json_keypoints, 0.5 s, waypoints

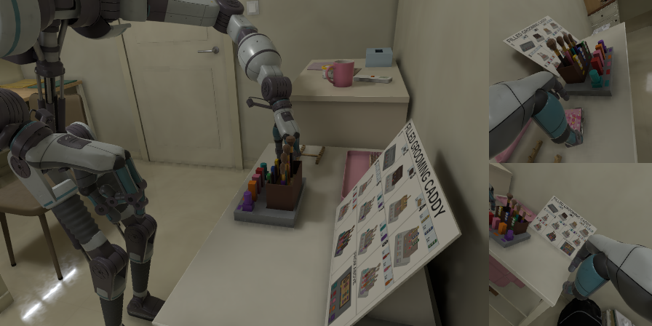R 491 -402 213, 22 5 -97, 95 20 22, 13, tips 21 34 153, 23 82 155, 9 55 93. L 653 183 45, 2 -10 -99, -61 79 -10, 57, tips 21 -5 153, 21 -111 155, 9 -54 92. Base. Camera 864 -794 528, -31 84 -44, 95 31 -7
{"right": {"points": [464.5, -407.7, 330.0, 474.7, -405.5, 209.3, 506.6, -398.7, 216.8], "thumb": [21.4, 34.3, 152.8], "index": [23.1, 81.6, 154.9], "middle": [8.5, 54.7, 92.7]}, "left": {"points": [650.6, 195.0, 164.1, 630.0, 213.3, 41.1, 676.8, 152.3, 48.4], "thumb": [21.1, -4.9, 153.3], "index": [21.1, -111.2, 154.6], "middle": [8.8, -54.0, 92.4]}, "base": [0.0, 0.0, 0.000]}

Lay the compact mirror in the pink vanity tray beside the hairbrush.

{"right": {"points": [464.8, -407.6, 330.2, 475.3, -405.4, 209.5, 506.8, -398.6, 216.9], "thumb": [21.5, 34.1, 152.8], "index": [22.6, 80.7, 154.7], "middle": [8.9, 54.1, 92.3]}, "left": {"points": [629.9, 187.7, 158.2, 658.0, 232.7, 43.9, 673.8, 157.4, 44.0], "thumb": [21.1, -4.5, 153.3], "index": [21.1, -111.4, 154.6], "middle": [8.8, -54.0, 92.5]}, "base": [0.1, 0.2, 0.000]}
